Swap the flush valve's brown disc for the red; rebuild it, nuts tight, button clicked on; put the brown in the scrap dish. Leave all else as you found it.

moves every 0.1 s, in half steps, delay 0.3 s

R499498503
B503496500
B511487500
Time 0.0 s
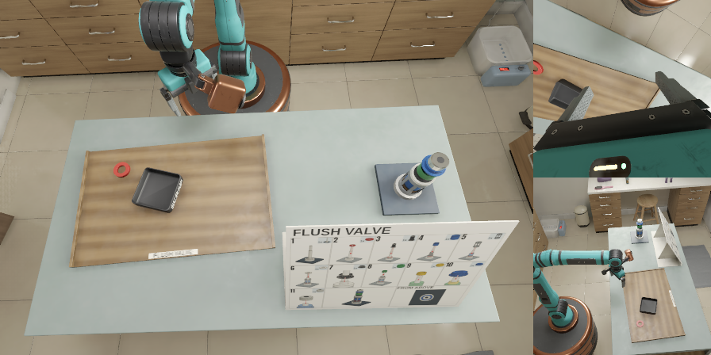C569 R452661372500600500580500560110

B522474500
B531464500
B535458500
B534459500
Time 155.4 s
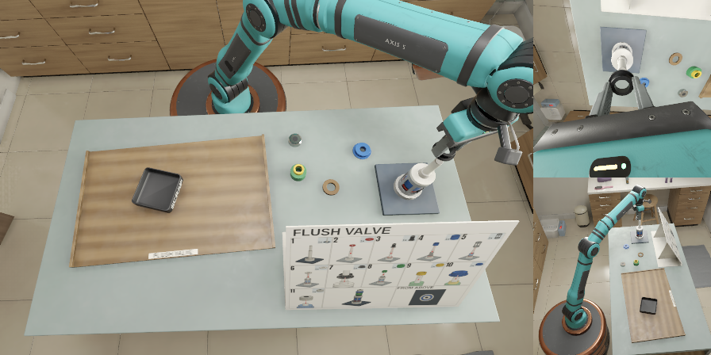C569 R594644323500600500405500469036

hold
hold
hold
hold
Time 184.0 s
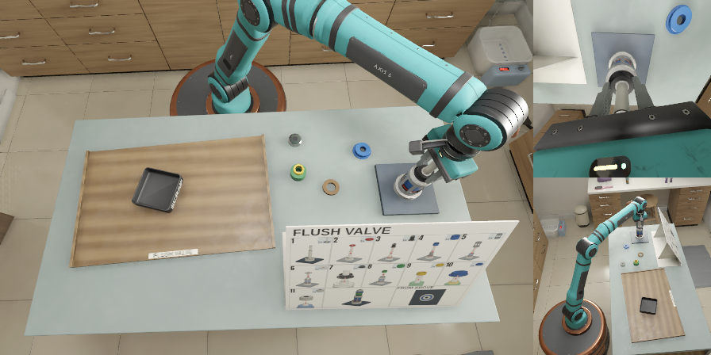C569 R594669322500600500493500600036

R497498499499610498500
hold
R497498499500528500500
hold
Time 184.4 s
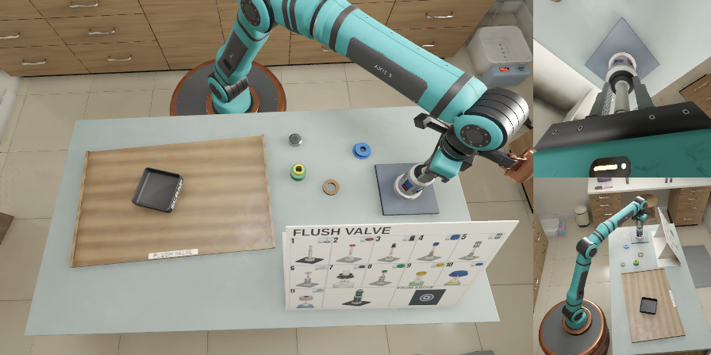C569 R594669322500600500565500576036

hold
hold
hold
R497498499500452500517
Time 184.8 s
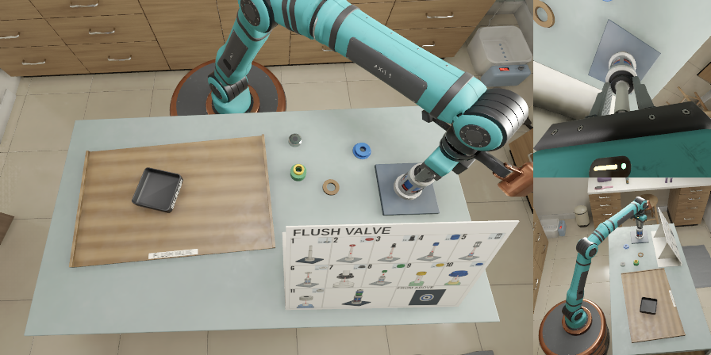C569 R594669322500600500574500568036

R497498499500406500500
R498496501500366500500
R497496502500352500500
R497496502500346500500
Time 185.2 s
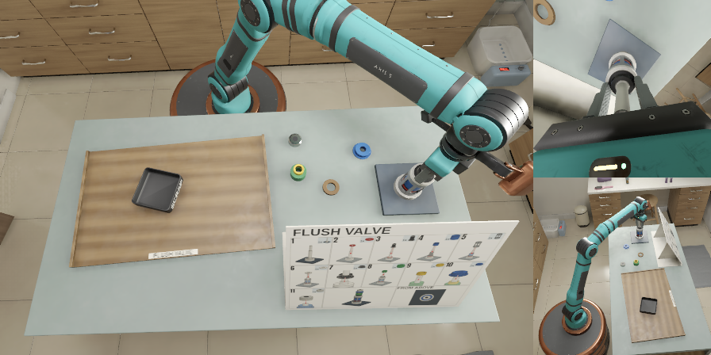C569 R593669322500600500561500579053

R498498501502346499500
R498498501502346499500
R498496501502346499500
R498496501500344500500
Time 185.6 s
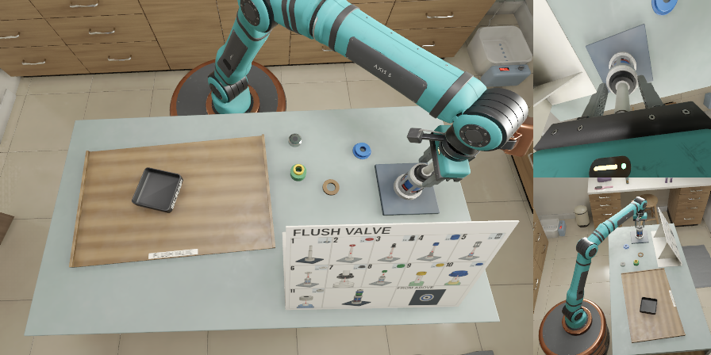C569 R593669322500600499485501599053

R498496501500344500500
R498498501501344502500
R498498501501346502500
R498498501501346502500
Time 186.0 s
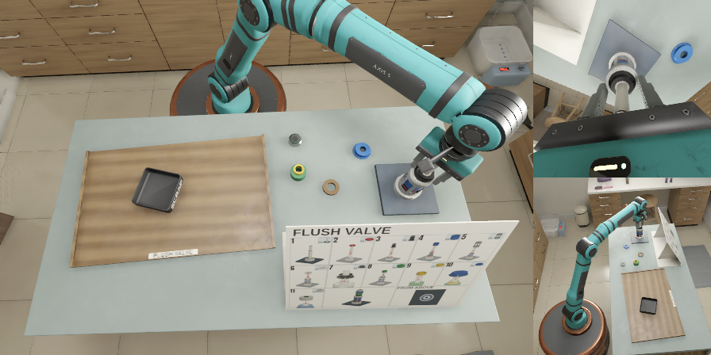C569 R593669322501600500417501556053

R498496501500354500500
R498496501500390500500
R498498501498444501472
R497498502498518501500
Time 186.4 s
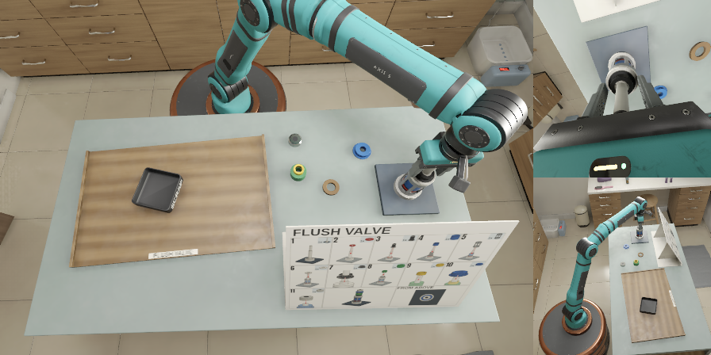C569 R594669322500600500403501477053

R498498501498582501500
R497498502500626500500
R497498502500648500500
R497498502500654500500
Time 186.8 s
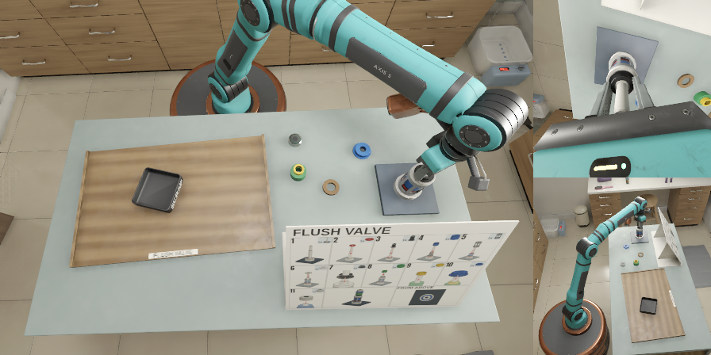C569 R594669322501600500406500467036

R497498502500656500500
R497498502502656499500
R497498502502656499500
R497498502502656499500
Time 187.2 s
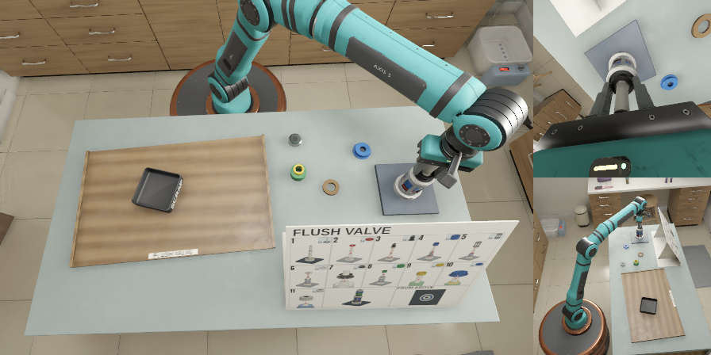C569 R594669322500600499410500544036

R498498501500656500500
R498498501500656500500
R498498501500656500500
R498498501500654500500
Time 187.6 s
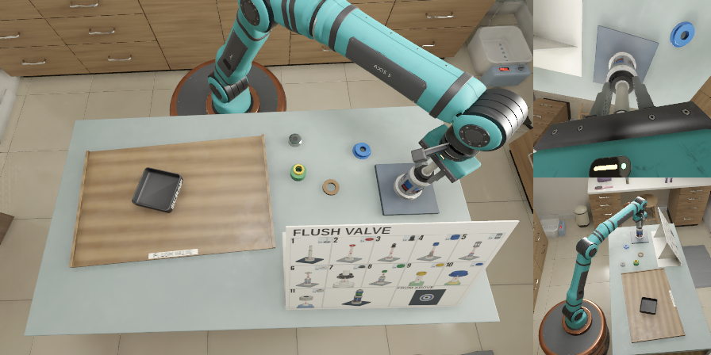C569 R594669322500600500472500596036

R497498499499648498500
R497498499499610498500
hold
hold
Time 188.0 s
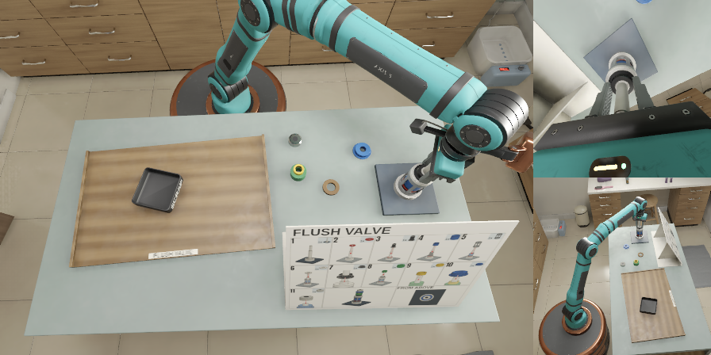C569 R594669322500600500551500586037

hold
hold
hold
R496498500500454500518
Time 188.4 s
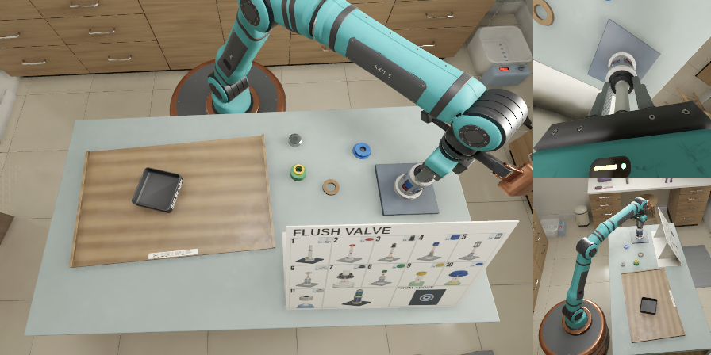C569 R594669322500600500573500568036

R497498499500408500500
R498498501500368500500
R498496501500352500500
R499496503500346500500
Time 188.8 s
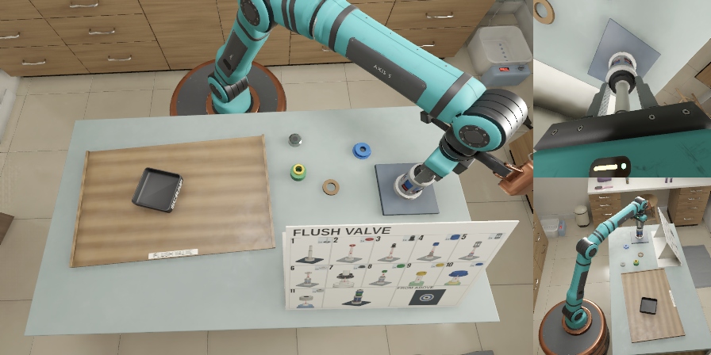C569 R593669322500600500561500579054

R497496502500346500500
R498498501500344500500
R498498501500352500500
R498498501500390500500
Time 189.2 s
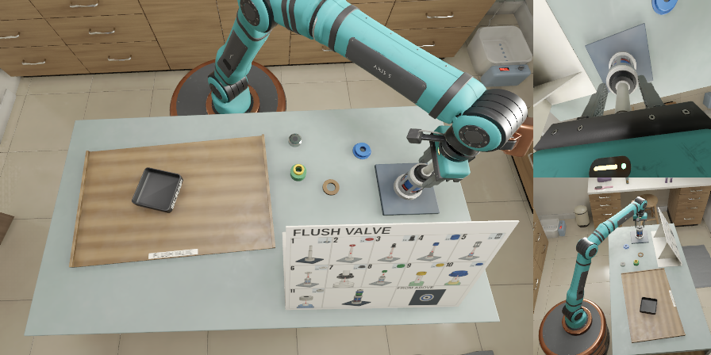C569 R594669322500600500485500599054

R498496501501444502472
R497496502501520502500
R498496501501584502500
R498498501500626500500
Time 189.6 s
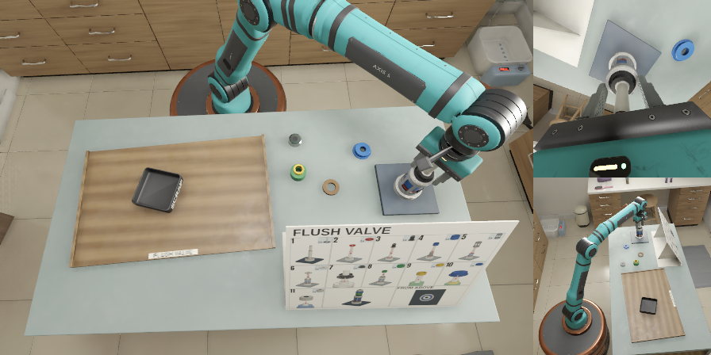C569 R594669322501600499428501570054

R498498501500640500500
R498498501499608498500
R498498501499566498500
hold
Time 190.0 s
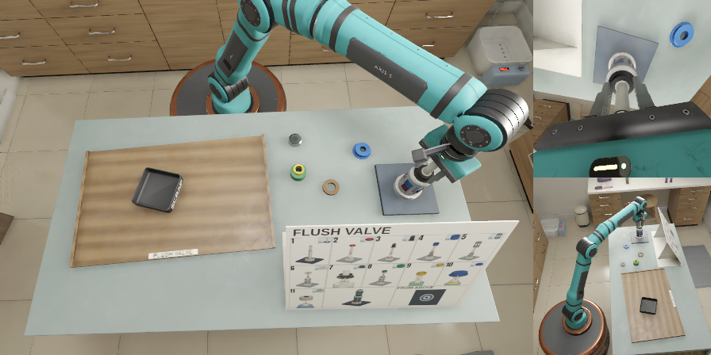C569 R594669322499600500470500596038

hold
hold
hold
R498498501500506500520
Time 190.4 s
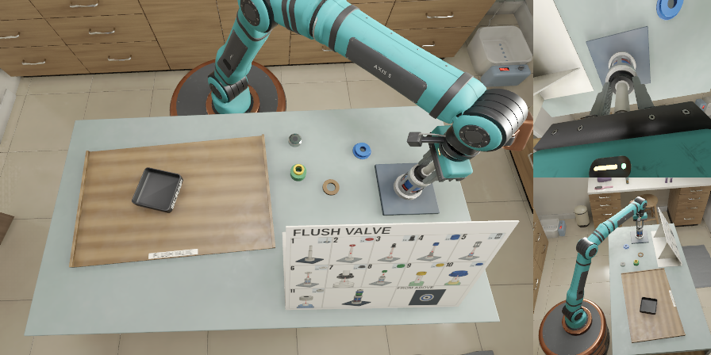C569 R594669322500600500497500600036

hold
hold
hold
R498492501
R498476501
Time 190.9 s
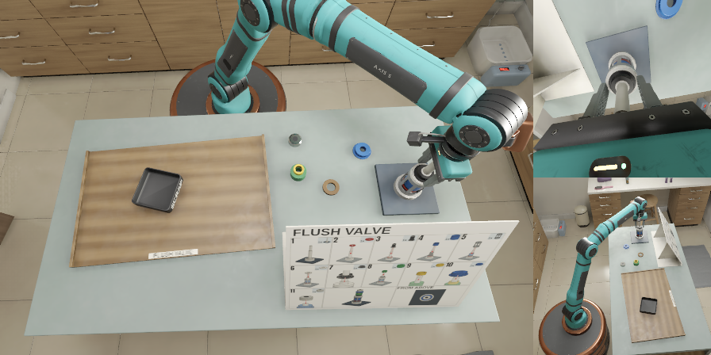C569 R594669322500600500499500600056

R498450501
R498408501
R498374501
R497366499
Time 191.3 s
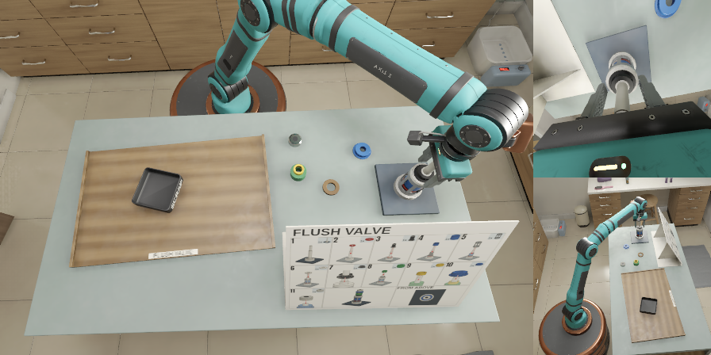C569 R594668322500600500499500600056

R489382502500500500510
R457422507500502500500
R420460515500504500500
R381498520500506500500
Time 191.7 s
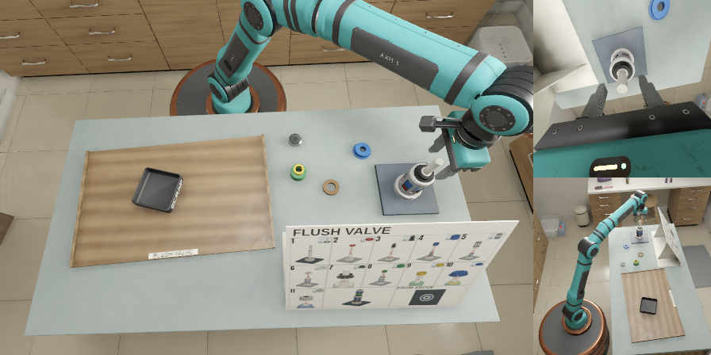C569 R594650322500600500499500600056

R355524527500506500500
R344544529500506500500
R340556529500506500500
R341564531500506500500
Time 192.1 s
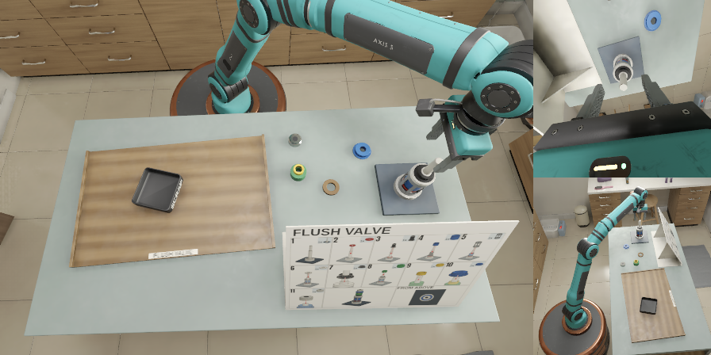C569 R582644324500600500501500600066

R343570530500506500500
R345576530500506500500
R349580528500506500500
R353588528498506501500
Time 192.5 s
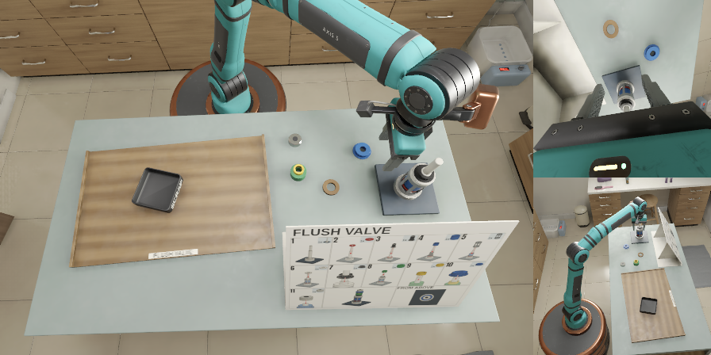C569 R558653328500600500505500600066

R359596526498506501500
R377608525
R399612522501506502500
R432602515501504502500
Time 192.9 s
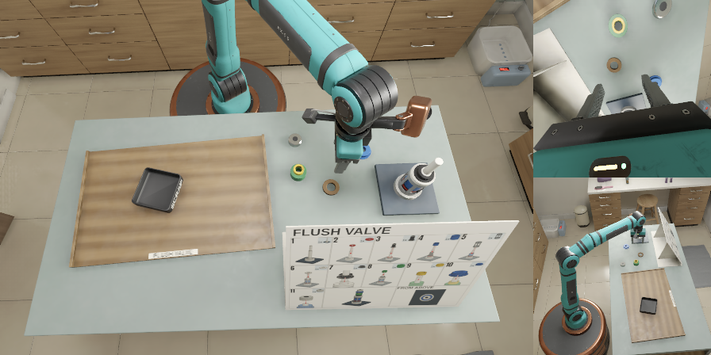C569 R535666332501600500508500600066

R461580509
R483550506
hold
hold
